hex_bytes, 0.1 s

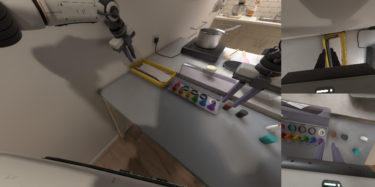R 406 341 256, 0 100 0, 77 0 -64, 30. L -50 284 548, 26 90 35, 59 -43 68, 20. Base. Head 10 48. Camera 425, 0 74 67, 100 0 0

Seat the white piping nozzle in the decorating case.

8318E67F9807806800BCD800800800800800800D78800800800800800
